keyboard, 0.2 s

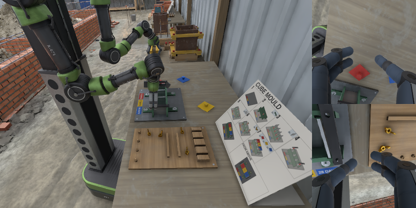R -46 522 677, -7 97 -23, 8 -22 -97, 24, tips 0 -21 145, 12 20 147, -12 20 147. L -40 488 1288, 0 100 0, 97 0 25, 39, tips 0 29 145, 12 -27 147, -12 -28 147. Base. Camera 1500, -3 60 80, 100 6 0

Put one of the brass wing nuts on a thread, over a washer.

R> d9 f14 s51 k3 j1
